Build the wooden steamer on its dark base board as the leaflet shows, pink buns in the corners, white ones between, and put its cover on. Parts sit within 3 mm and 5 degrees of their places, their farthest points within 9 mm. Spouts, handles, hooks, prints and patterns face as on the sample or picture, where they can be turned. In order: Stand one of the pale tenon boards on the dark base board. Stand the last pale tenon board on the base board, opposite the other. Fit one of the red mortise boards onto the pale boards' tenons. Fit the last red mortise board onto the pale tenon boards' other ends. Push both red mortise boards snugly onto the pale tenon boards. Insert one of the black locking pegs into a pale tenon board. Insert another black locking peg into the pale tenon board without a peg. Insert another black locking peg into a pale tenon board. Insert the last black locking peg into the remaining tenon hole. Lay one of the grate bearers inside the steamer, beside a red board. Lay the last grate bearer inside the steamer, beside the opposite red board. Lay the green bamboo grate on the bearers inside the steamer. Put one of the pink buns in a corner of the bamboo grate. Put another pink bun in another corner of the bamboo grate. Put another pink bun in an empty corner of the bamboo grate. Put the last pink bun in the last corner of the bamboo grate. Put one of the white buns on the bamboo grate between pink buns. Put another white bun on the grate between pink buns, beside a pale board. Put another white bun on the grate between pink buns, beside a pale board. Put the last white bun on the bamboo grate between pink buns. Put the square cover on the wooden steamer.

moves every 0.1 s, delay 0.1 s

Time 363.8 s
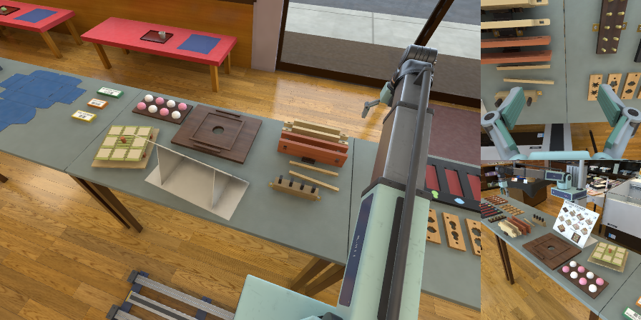C553 R627645405500600500594500467096e617593383

hold
R500498500
R500492500e500492500
R500485500e500485500
R500483500e500483500
R500488500
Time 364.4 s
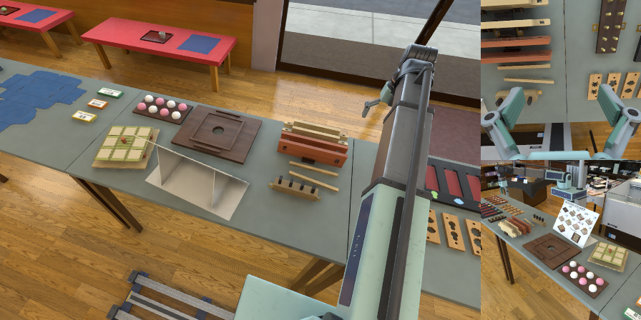C553 R627644405500600500594500467096e617592383

hold
hold
hold
B500501500
B500507500
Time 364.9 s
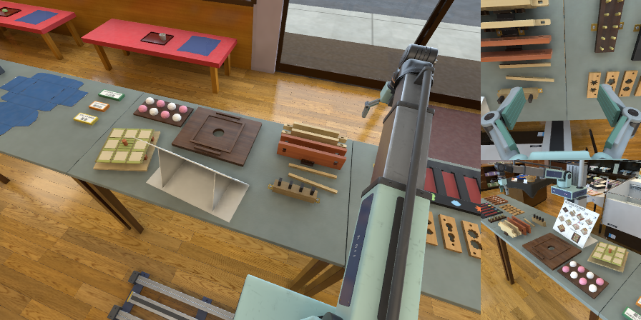C552 R626645407500600500594500467096e616593385

B500517500
B500528500
B499537500
B499545500
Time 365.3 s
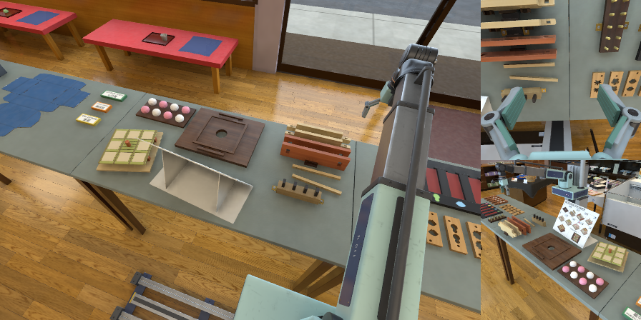C552 R621644403500600500595500467096e611592381

B500553499
R499500501 B500559499
B499564500
B499568500
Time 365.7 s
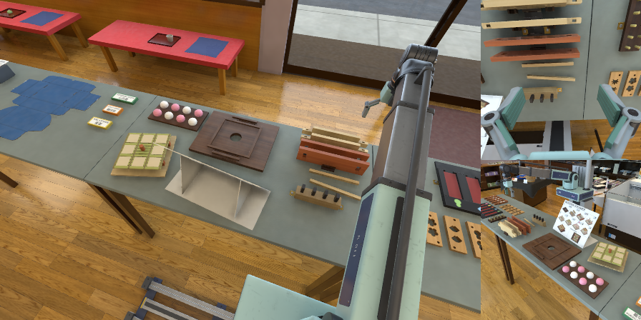C552 R622644410500600500594500467096e611592387

B499570500
B499570499
B500569500
B500568500
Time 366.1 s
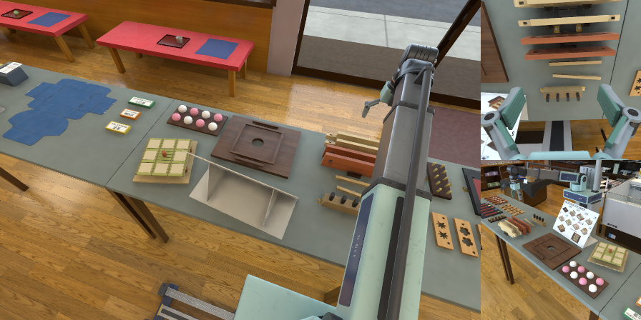C553 R620644405500600500594500467096e610592383

B499564500
B499559499
B499552499
B499544500
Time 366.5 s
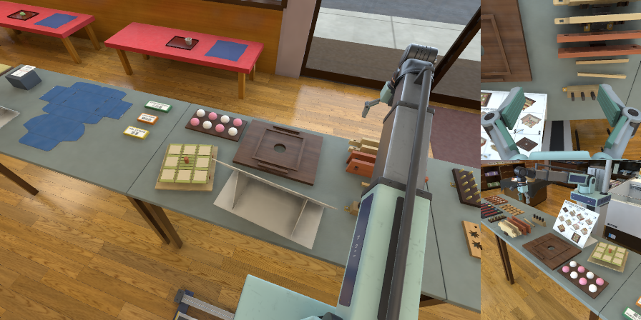C553 R625644409500600500595500467096e615592387

B500535500
B500526500
B499517500
hold
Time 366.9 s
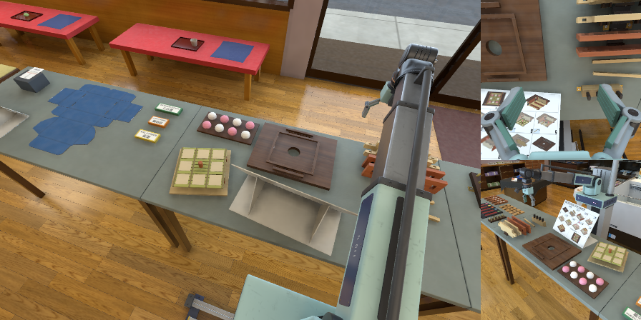C552 R623644408500600500594500466096e612592385

hold
hold
hold
hold
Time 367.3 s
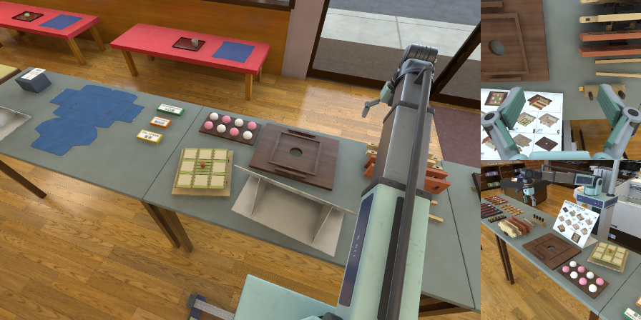C553 R628644404500600500594500466096e617591382

hold
hold
hold
R506504500
R514509501500503500500
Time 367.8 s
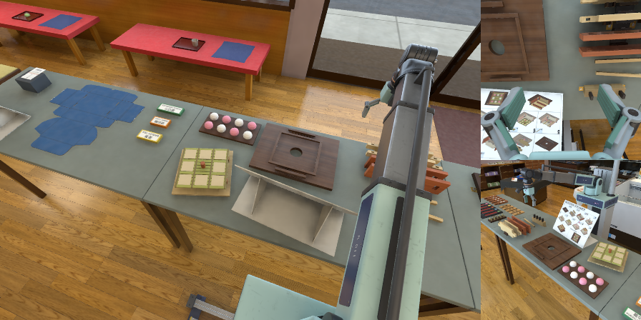C553 R628644404500600500594500466096e617591382

R528519502500511500500
R541527503500521500500
R550533503500534500500
R553534503500543500500
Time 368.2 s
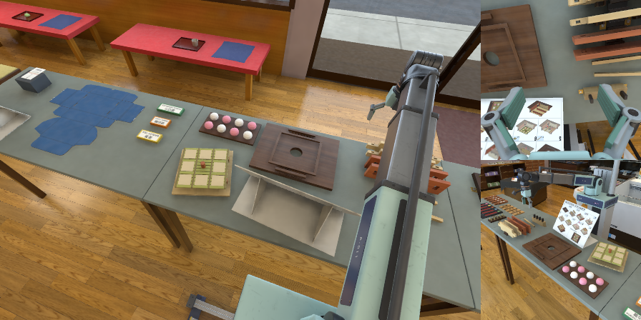C553 R637650405500600500589500453096e624596383

R554535503500549500500
R553535503500551500500
R554535503500552500500
R553535503500553499500
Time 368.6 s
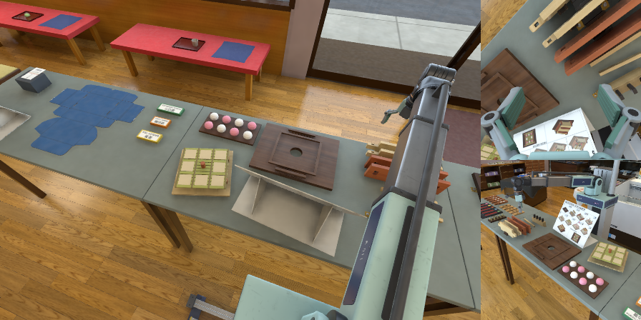C553 R654661406499600500552500415096e639605384

R553536503500553499500
R553536503500552499500
R553538503500546500500
R550537503500538500460
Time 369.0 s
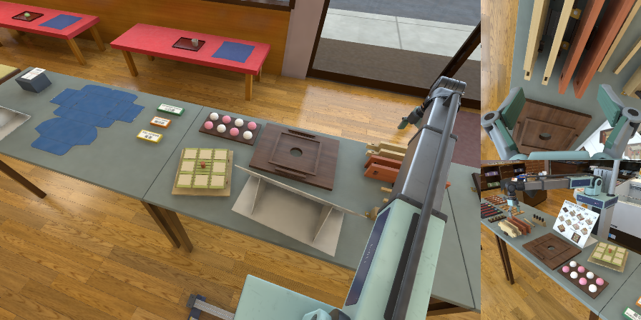C553 R671673407500600500496500400096e655615386

R539533502500525500460
R527525501500514499460
R514515500500506499460
R506507500500502499463
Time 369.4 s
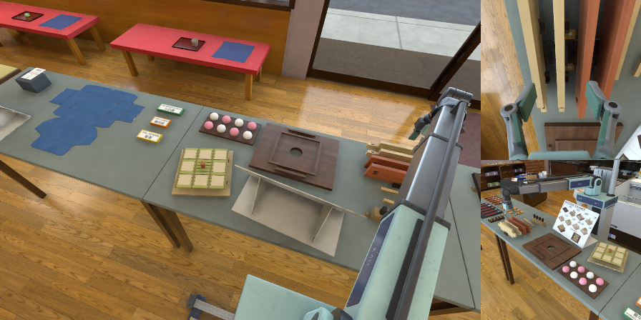C553 R684683407500600500468500405058e668625388

hold
hold
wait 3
R501505499
R503512499
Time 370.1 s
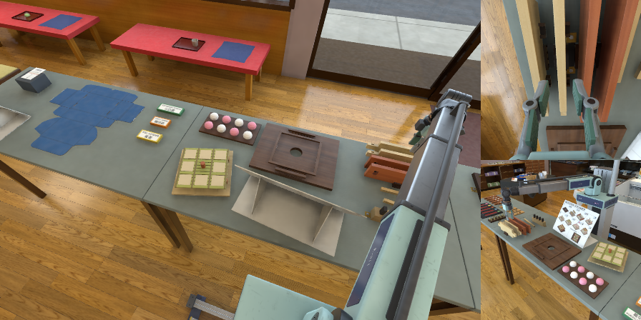C553 R685684407500600500467500406034e669627388

R504524498
R505534497
R504541497
R503541498
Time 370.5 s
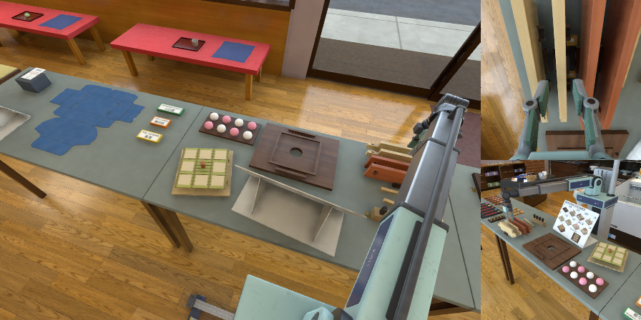C553 R686692407500600500467500406034e670635387

R501534500
R500524500
R500514500
hold
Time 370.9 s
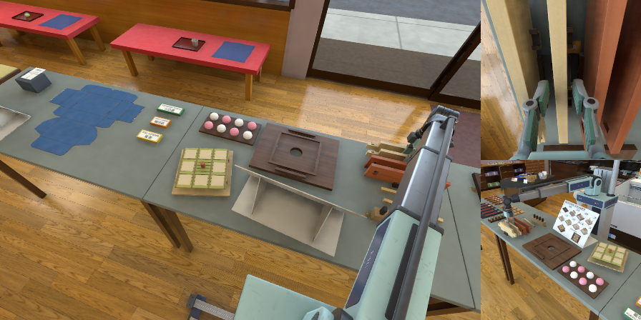C553 R686702406500600500467500406034e670642387

hold
hold
R500499500500500501466
hold
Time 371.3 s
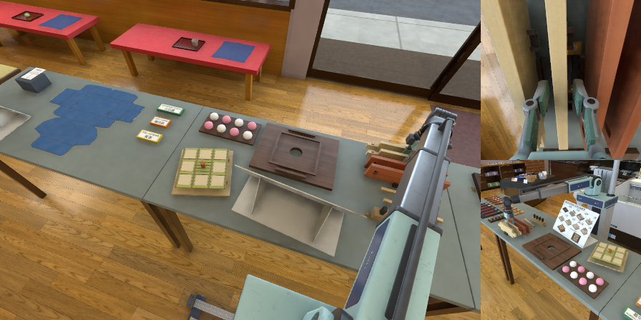C553 R686704406500600500467500406034e671644387

hold
R500500500
hold
hold
hold
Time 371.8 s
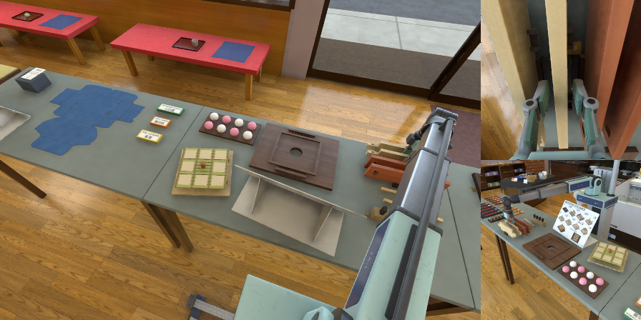C553 R686703406500600500467500406034e671644387

hold
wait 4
R500493500
R499486500
R495479502
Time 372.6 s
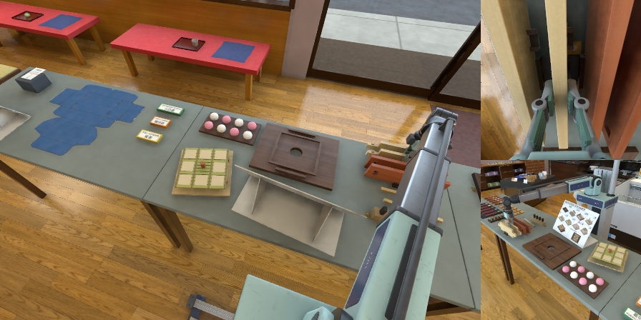C553 R686703406499600500467500406015e671644387

R488477505
R473480512
R456484519
R439489527
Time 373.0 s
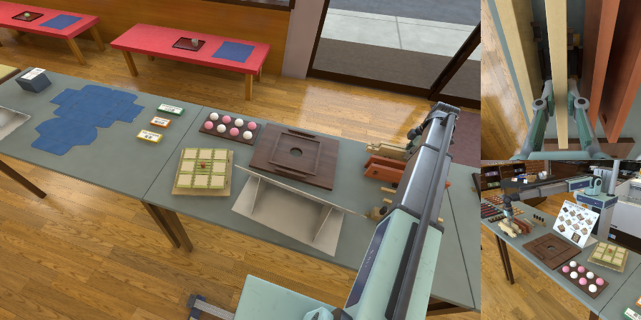C553 R683697408500600500467500406015e668638388

R427494532
R422497534
R420498535501501500500
R420498535
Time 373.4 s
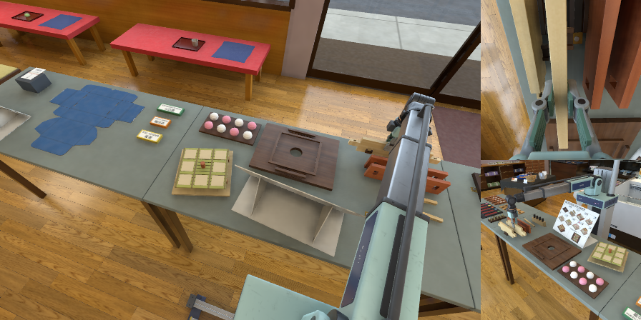C553 R662694417500600500467500406015e649635396

R419499535
R419499535
R419499535500501501500
R420498535
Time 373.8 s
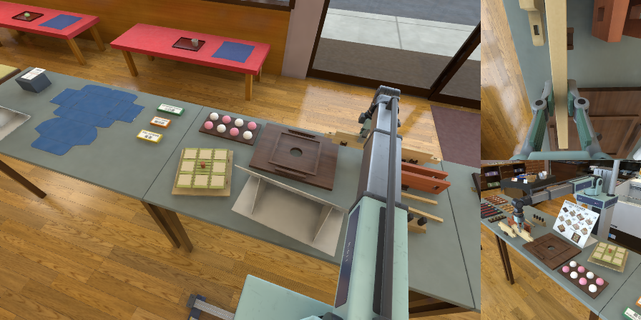C553 R636694429500600500466500406015e626635406

R420498535
R420499535
R421499534
R428500531
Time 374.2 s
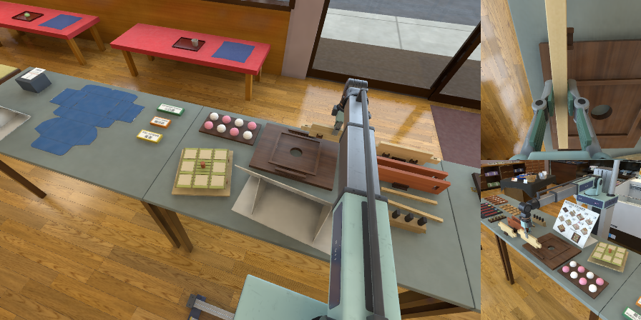C553 R610693440500600500466500406015e603635416

R438501527
R456503519
R473505512
R487505506
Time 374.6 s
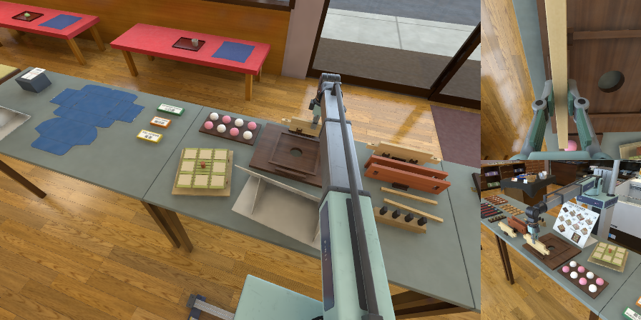C553 R589694450500600500465500406015e585635425

R495503502500501500500
hold
hold
hold
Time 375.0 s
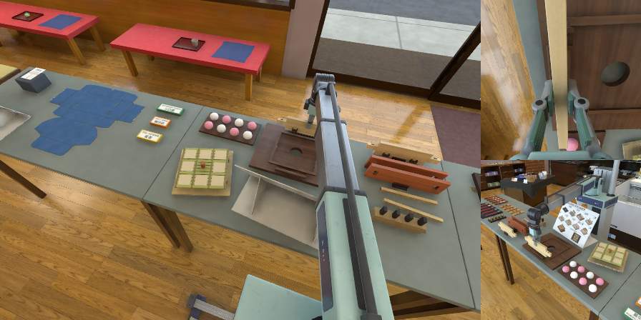C553 R586695451500600500465500406015e582636427

hold
R501501500
R501504500
R501506500
R500507500
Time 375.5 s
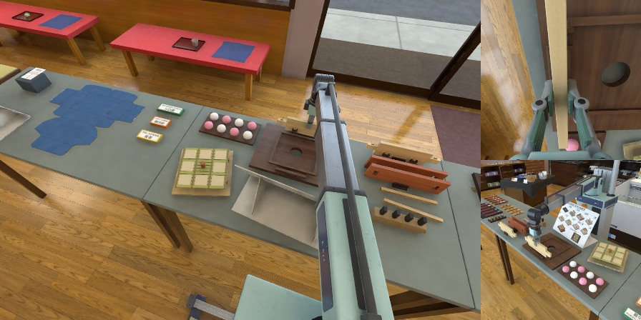C553 R586696451500600500465500406015e582637427

R500506501
R501504502
R501503502
hold
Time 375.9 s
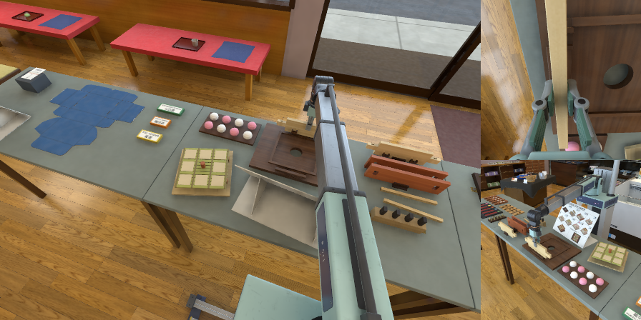C553 R586698452500600500465500406015e582639427

R500503500
R500504500
R500506500
R500506499
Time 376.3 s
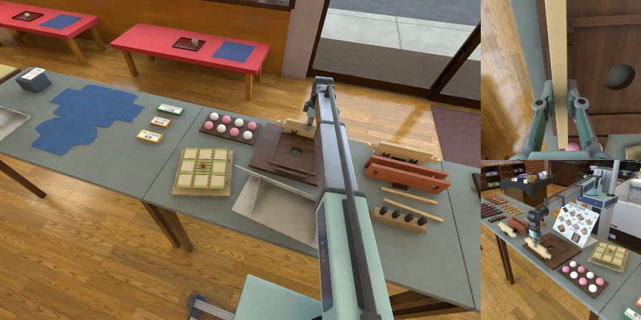C553 R586699452500600500465500406015e582639427

R500505499
hold
hold
hold
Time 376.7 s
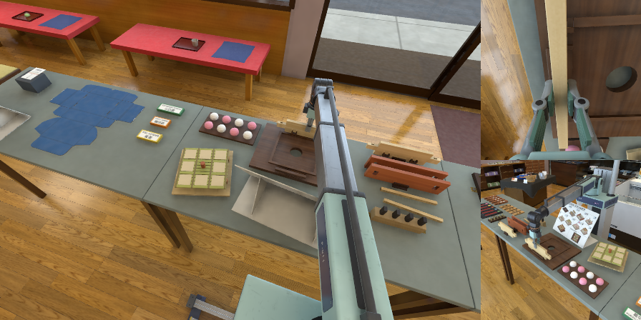C553 R586700452500600500465500406015e582641427

R500500500500500500511
hold
hold
hold
hold
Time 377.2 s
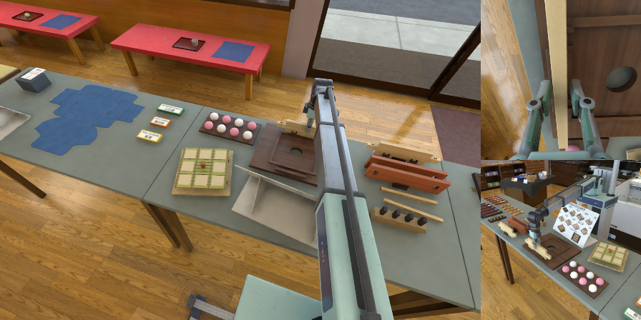C553 R586700452500600500465500406027e582641427

R500496500
R500489500
R501480500
R503473499
R514474496
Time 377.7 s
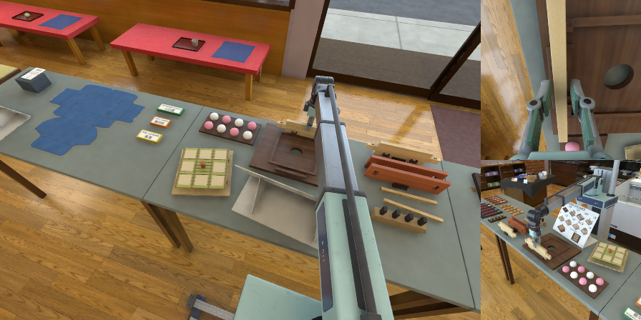C553 R586697452500600500465500406027e582639427

R529479490
R549487484
R565492480
R576495476
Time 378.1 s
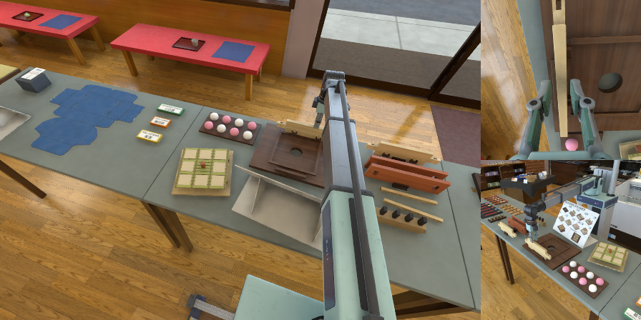C553 R596690448500600500465500406027e589632425

R582498475500499500507
R584499474
R584500473
R584500473500499499500
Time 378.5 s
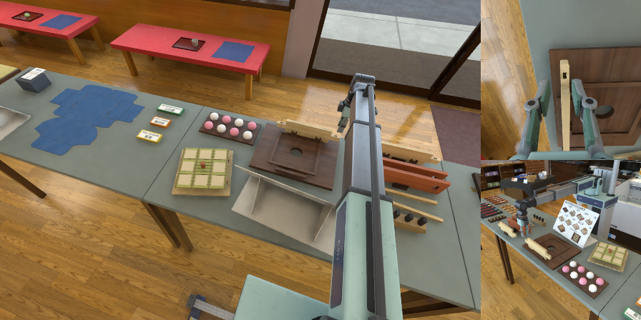C553 R622689440499600500465500406033e611631417

R584500473
R584500474
R584500474500499500500
R584501473
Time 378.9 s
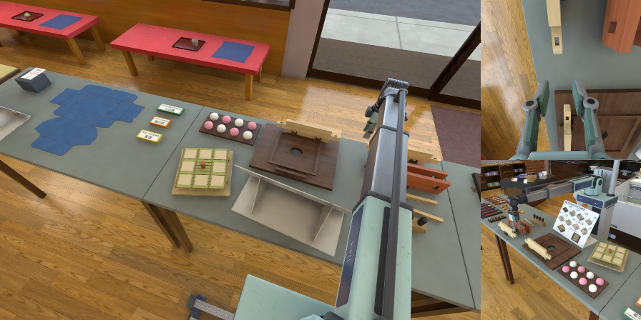C553 R650689431500600500466500406034e635631410

R584501473
R581502474
R574504477500499499500
R559506481
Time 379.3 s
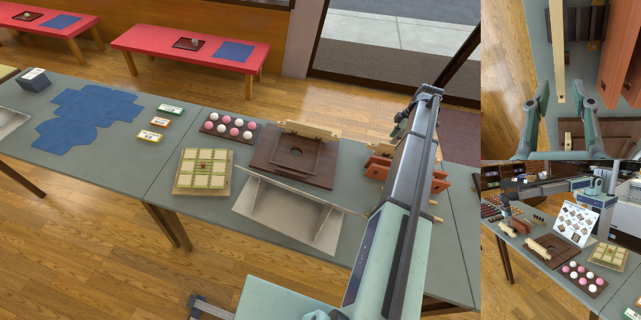C553 R676690423499600501467500406034e660631403

R542507487
R525506492
hold
R504502499
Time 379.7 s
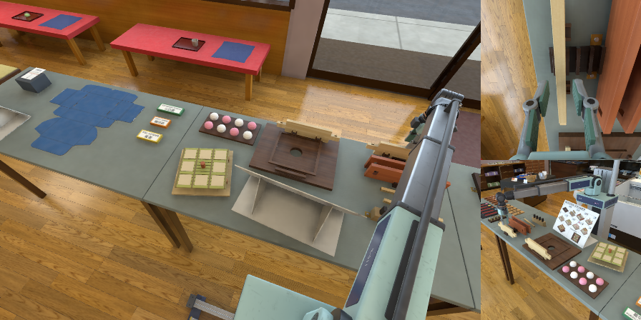C553 R690692418500600501468500405034e674633398

hold
hold
R500506500
R500512500
R500523500
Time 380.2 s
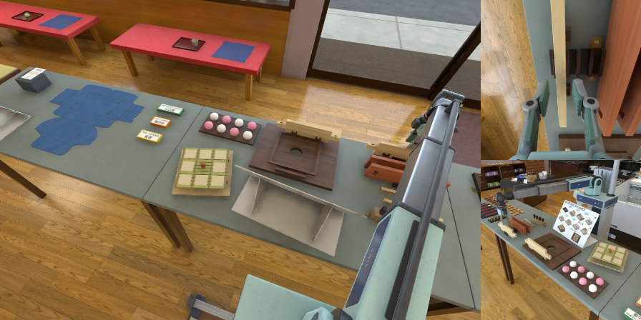C553 R691692418500600501468501405034e675634398

R500530500
R499529500
R500522500
R500512500
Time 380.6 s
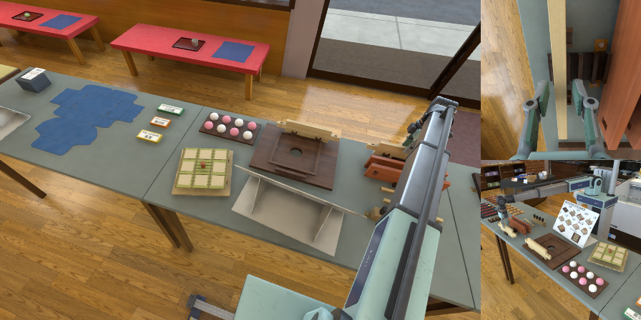C553 R691700418500600500468500405034e675641398

R500506500
hold
R500500500500500500466
hold
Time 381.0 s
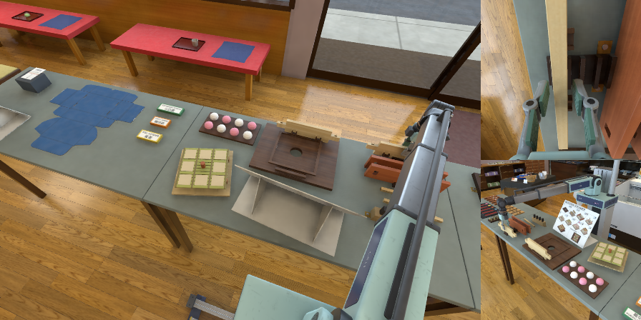C553 R691704418500600501468501405034e675644398

hold
hold
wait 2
R500493500
R499484500
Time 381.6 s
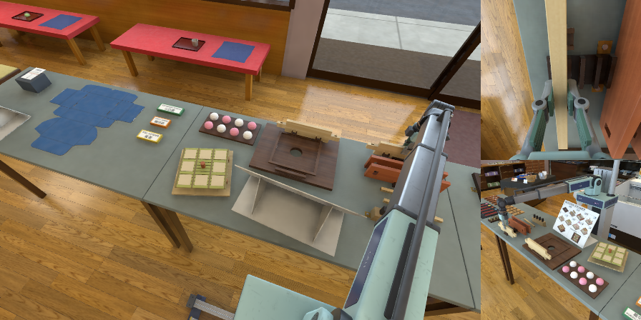C553 R691704418500600501468501405015e675644398

R497466500500499500500
R493451499499496500500
R481441497500489500500
R467440494500480500500
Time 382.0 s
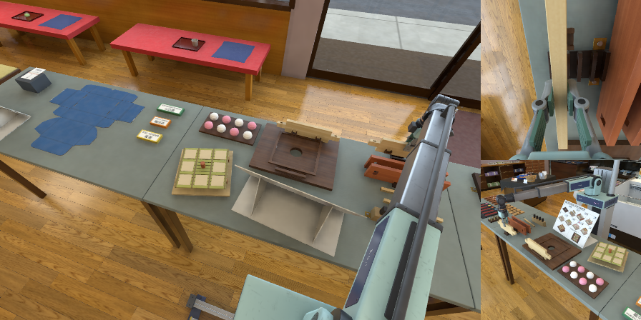C553 R690695418500600500469500405015e674637398

R450450491500468500500
R439464488500459500500
R433479487499453500500
R432489487500450500500
